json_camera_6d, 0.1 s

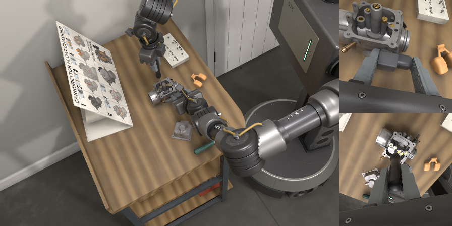R -49 -173 1243, 12 49 87, 35 -84 42, 19. L 41 -73 1373, -31 -33 89, 88 -46 13, 50. Base. Camera 1989, -12 -49 -86
{"right": {"position": [-0.049, -0.173, 1.243], "rotation": [-0.930, -0.247, 0.271, 0.345, -0.838, 0.422], "gripper": 0.019}, "left": {"position": [0.041, -0.073, 1.373], "rotation": [-0.365, -0.825, -0.432, 0.880, -0.457, 0.131], "gripper": 0.050}, "base": [0.000, 0.000, 0.000]}

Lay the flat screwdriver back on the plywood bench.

{"right": {"position": [-0.050, -0.175, 1.238], "rotation": [-0.931, -0.246, 0.271, 0.345, -0.839, 0.422], "gripper": 0.000}, "left": {"position": [0.041, -0.073, 1.374], "rotation": [-0.366, -0.826, -0.429, 0.878, -0.459, 0.134], "gripper": 0.040}, "base": [0.000, 0.000, 0.000]}
